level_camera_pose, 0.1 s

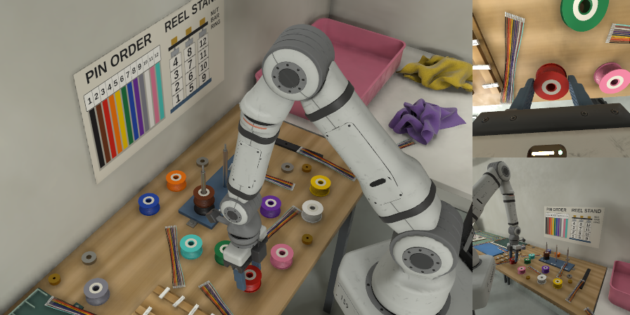R 43 1061 788, 10 99 -7, 54 0 84, 54. Base. Camera 1896, 1 66 75, 100 -1 0
R511765447510599493554500584054 B500500500

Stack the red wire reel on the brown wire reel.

R507756455510599493555500584051
